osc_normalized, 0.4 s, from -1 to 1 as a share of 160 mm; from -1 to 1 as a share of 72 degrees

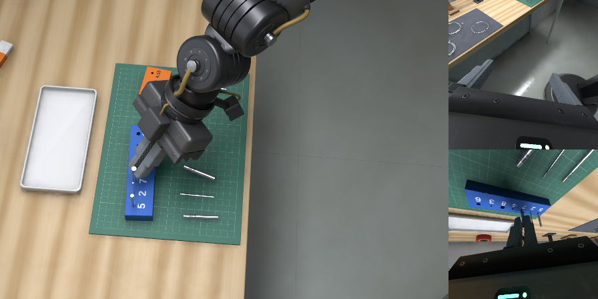R 497 -690 57, 56 -8 -83, 14 99 -1, 6. L 530 79 189, -2 -83 -56, -96 17 -20, 110. Camera 765 -274 1015, -35 -33 -88, -75 66 5

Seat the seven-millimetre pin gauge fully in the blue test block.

[0.001, -0.002, -0.033, 0.000, 0.000, 0.000, 0.62, 0.000, 0.000, 0.000, 0.000, 0.000, 0.000, -1.00]
